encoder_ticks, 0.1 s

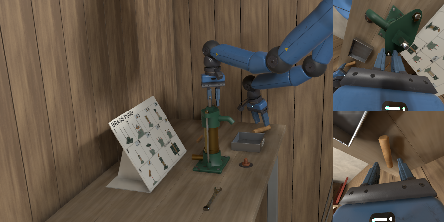R joints 18 18 60 -19 -84 109, 462 -417 847, -20 -28 -94, 82 -57 0, 52. L joints -27 41 59 0 -100 -40, 602 -46 1039, 0 0 -100, 92 39 0, 21. Torso joints 830. Base. Camera 141 1584 1497, 37 -89 -27, -93 -37 -6
2253,2249,2734,1829,1087,3294,52,1744,2515,2717,2046,909,1588,21,830,0,0,2048

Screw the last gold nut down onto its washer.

2253,2249,2734,1829,1087,3294,52,1745,2517,2714,2048,910,1910,21,830,0,0,2048
